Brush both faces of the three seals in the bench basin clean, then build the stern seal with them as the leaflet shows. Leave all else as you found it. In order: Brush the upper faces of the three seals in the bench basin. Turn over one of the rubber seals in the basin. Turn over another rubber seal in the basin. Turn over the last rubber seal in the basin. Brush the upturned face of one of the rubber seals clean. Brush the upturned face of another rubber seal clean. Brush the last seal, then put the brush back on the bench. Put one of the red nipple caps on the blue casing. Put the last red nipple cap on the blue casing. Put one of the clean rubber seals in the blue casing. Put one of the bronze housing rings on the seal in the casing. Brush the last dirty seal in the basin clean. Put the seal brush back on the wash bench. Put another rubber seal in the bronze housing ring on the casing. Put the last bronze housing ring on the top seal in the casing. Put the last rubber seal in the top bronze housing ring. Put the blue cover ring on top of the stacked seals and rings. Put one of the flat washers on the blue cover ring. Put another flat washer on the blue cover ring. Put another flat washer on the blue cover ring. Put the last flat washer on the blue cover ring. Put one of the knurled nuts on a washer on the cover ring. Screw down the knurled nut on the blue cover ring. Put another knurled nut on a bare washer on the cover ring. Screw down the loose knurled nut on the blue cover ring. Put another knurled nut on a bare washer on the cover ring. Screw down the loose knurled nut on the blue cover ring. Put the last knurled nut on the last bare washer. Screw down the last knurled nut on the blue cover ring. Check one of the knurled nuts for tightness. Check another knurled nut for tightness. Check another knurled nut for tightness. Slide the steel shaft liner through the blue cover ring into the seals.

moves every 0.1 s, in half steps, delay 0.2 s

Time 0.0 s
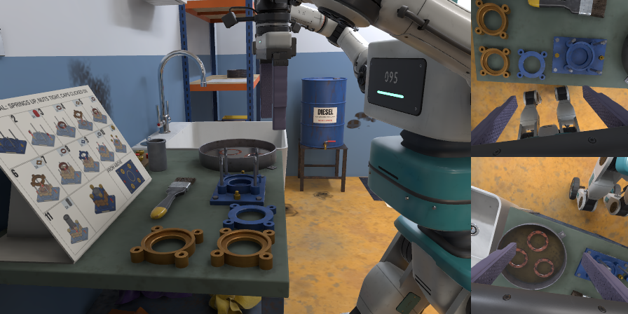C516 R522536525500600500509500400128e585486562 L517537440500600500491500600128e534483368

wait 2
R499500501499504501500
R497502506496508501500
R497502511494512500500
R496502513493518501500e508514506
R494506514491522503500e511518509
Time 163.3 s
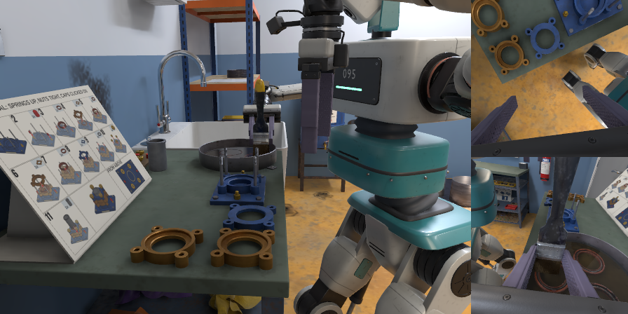C516 R516569531491544411401501510050e598532598 L534542411500600500539500592128e573489348

R517502497
R507502499
R503502500e501508499
hold
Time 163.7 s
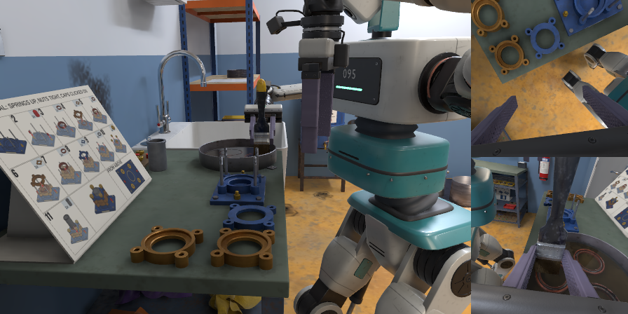C516 R518569531490544411401500512050e599532598 L534542411500600500539500592128e573488348

hold
R469490508500492500500
R435478519500484500500
R413482523500480500500
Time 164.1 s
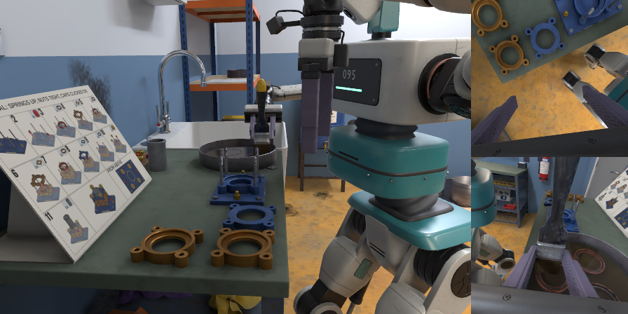C516 R517569531490544411401500511050e599533597 L534542411500600500539500592128e573489349

R408494522500478500500
R406500524499478501500
R409502524499482501500
R435512516500488500500
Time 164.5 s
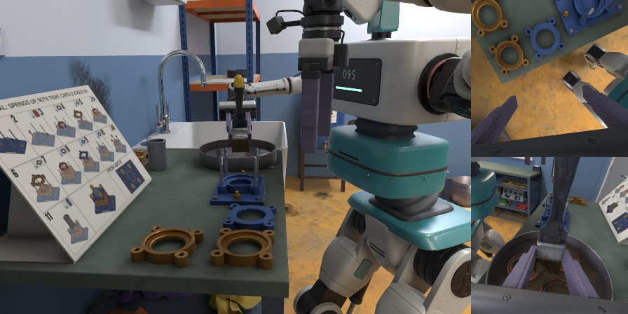C516 R498566536506543410400501494050e572530605 L534542411500600500539500592128e573489349

R464522509500494500500
R486518505
hold
R500502500501500501500
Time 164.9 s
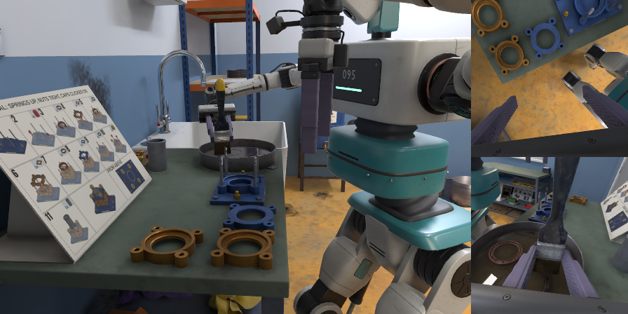C516 R486569540514543411401501485050e550523603 L534542411500600500539500592128e573489349

R500502500
R504502501500500500500
R527502505502500493500
R555500508502500487500
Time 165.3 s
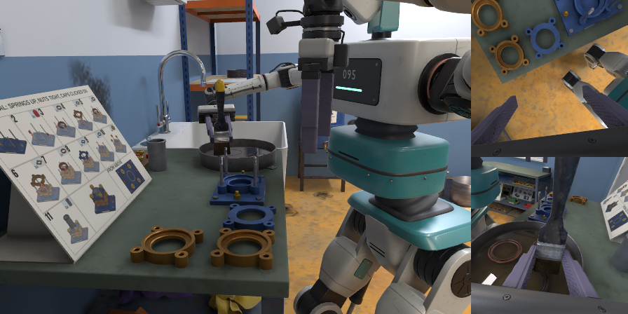C516 R486569540514543411401500485050e550523603 L534542411500600500539500592128e573489349

R578502511500500497500e578532508
R579502513500498508500
R524502505497498514500
R455500494497498514500
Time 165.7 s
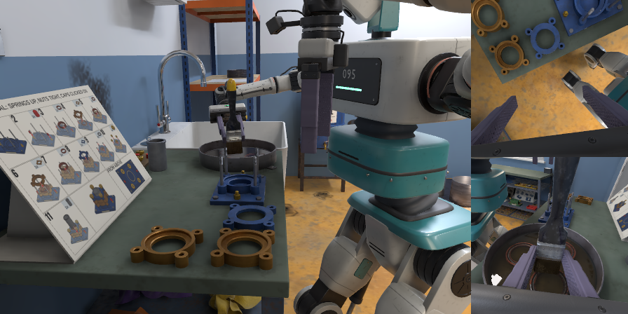C516 R498569542514543411401502486050e560527605 L534542411500600500539500592128e573489349

R415502487500498503500
R418504487503500489500
R479502495505502485500
R545500506504504487500
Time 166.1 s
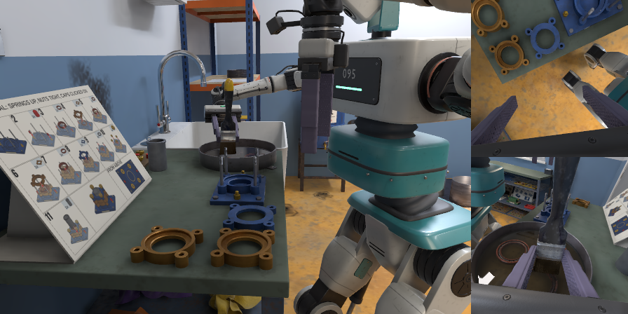C516 R489569540514542410401498484050e556526604 L534542411500600500539500592128e573488348

R586500514501502499500
R585502516498500510500
R524502505497498514500
R456500492498498513500
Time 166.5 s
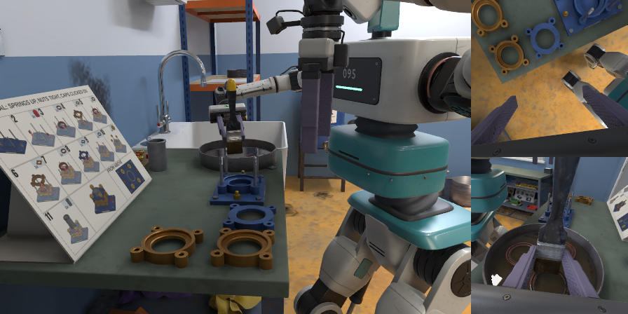C516 R498569542514543411401502486050e560526605 L534542411500600500539500592128e573488348

R417502486501498501500
R418504487503500492500
R480502497505502485500
R547500508504504487500
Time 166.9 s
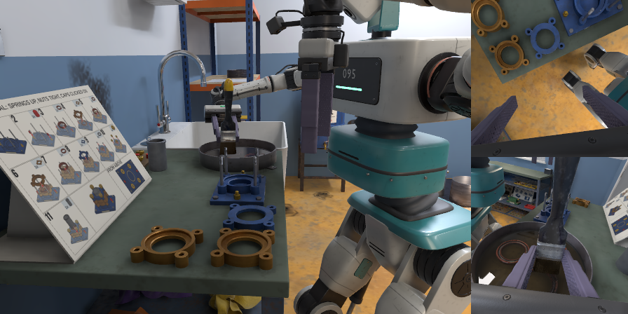C516 R489569540514542410401498484050e556525604 L534542411500600500539500592128e573488348

R585500516501502499500
R583502514498500510500e596532507
R525502503497498514500e540522501
R459500492497498514500
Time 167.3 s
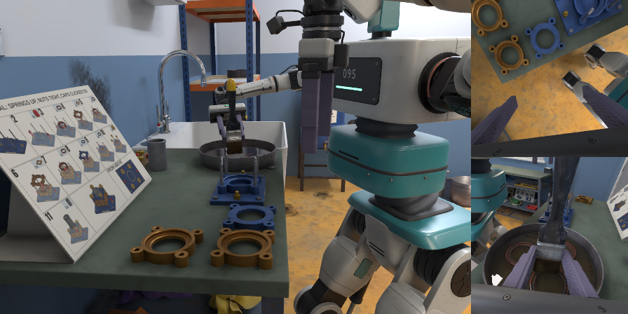C516 R496569541514543411401504486050e560526605 L534542411500600500539500592128e573488348

R418502487500498503500
R418504487503500489500
R479502495505502485500
R547500508504504487500
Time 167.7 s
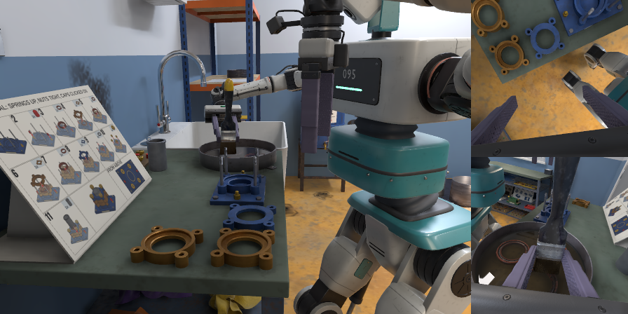C516 R489569540514542410401498484050e556526604 L534542411500600500539500592128e573489349

R586500514501502499500e593532513
R586502514498500510500e597538506
R525502503497498514500
R458500494497498514500
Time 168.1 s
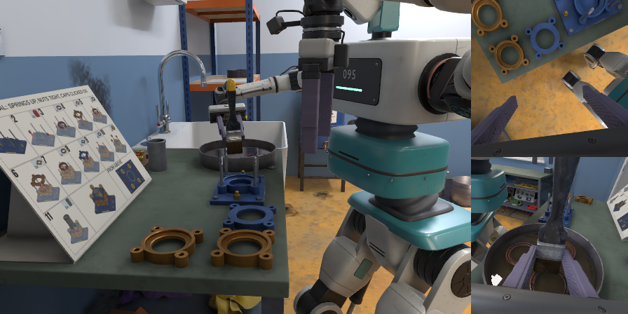C516 R498569542514543411401502486050e560526605 L534542411500600500539500592128e573489348

R418502487500498503500
R418504487504500490500
R479502495505502485500
R547500508503504486500
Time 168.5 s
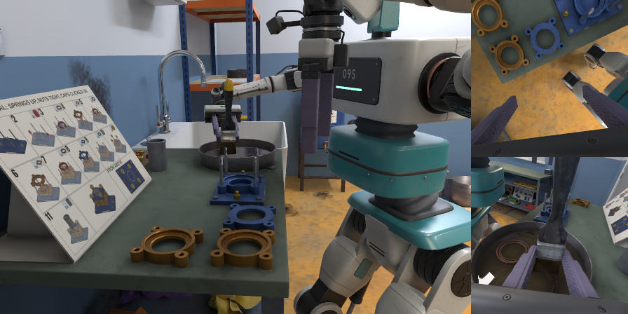C516 R489569540514542410401498484050e556526604 L534542411500600500539500592128e573489348

R586500514501502499500
R586502514500500511500
R525502503498498516500
R458500494497498514500
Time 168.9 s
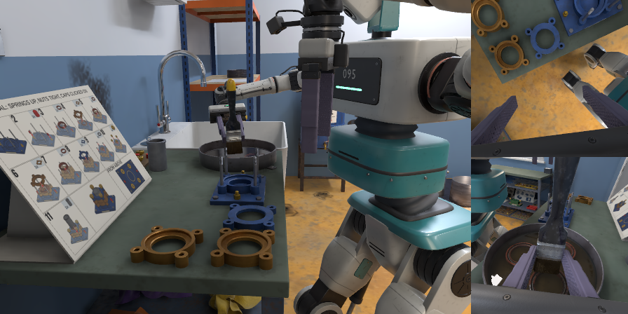C516 R498569542514543411401502486050e560526605 L534542411500600500539500592128e573489348

R418502487499498501500
R418504487503500489500
R477502497505502485500
R545500506504504487500
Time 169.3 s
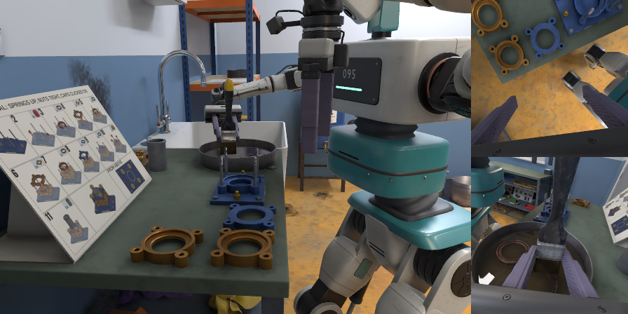C516 R491569541513541410401496484050e556525604 L534542411500600500539500592128e573489348

R586500514501502499500
R585502516498498510500e597536506
R524502507498498516500
R453500498497498514500
